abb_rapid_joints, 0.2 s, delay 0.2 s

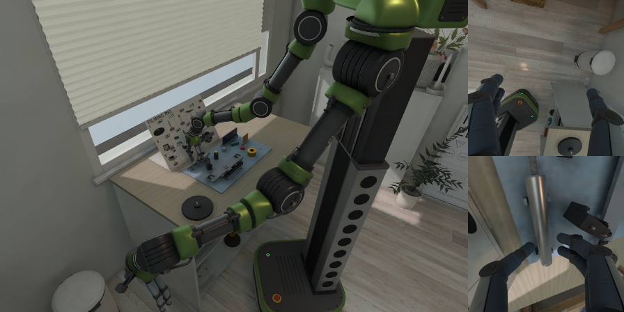R joints 22 19 53 0 -45 -154, 561 -369 852, -5 32 -95, -72 65 26, 35, tips 0 -26 145, 12 25 147, -12 25 147. L joints 26 31 61 38 -71 109, 671 437 1020, 9 3 -100, 79 -61 6, 126, tips 0 75 145, 12 -74 147, -12 -74 147. Torso joints 823. Base. Camera 465 862 1803, -7 -79 -60, -100 9 1
T_ROB_R: MoveAbsJ [21.7,18.8,53.5,0.1,-45.0,-154.1], vmax, fine, tool0;
T_ROB_R: g_MoveTo 34.6;
T_ROB_R: Set_thumb [0.0,-26.3,145.4];
T_ROB_R: Set_index [11.5,25.4,146.6];
T_ROB_R: Set_middle [-11.5,25.4,146.6];
T_ROB_L: MoveAbsJ [26.2,31.0,61.4,38.4,-70.6,108.7], vmax, fine, tool0;
T_ROB_L: g_MoveTo 126.1;
T_ROB_L: Set_thumb [0.0,75.2,145.4];
T_ROB_L: Set_index [11.5,-74.1,146.5];
T_ROB_L: Set_middle [-11.5,-74.1,146.5];
Set_torso [823.1];
Set_base [0.0,0.0,0.0];

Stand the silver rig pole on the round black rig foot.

T_ROB_R: MoveAbsJ [21.8,20.9,46.8,0.0,-40.2,-154.1], vmax, fine, tool0;
T_ROB_R: g_MoveTo 34.9;
T_ROB_R: Set_thumb [0.0,-26.3,146.0];
T_ROB_R: Set_index [11.5,26.0,146.8];
T_ROB_R: Set_middle [-11.5,26.0,146.8];
T_ROB_L: MoveAbsJ [26.2,30.9,61.5,38.4,-70.7,108.7], vmax, fine, tool0;
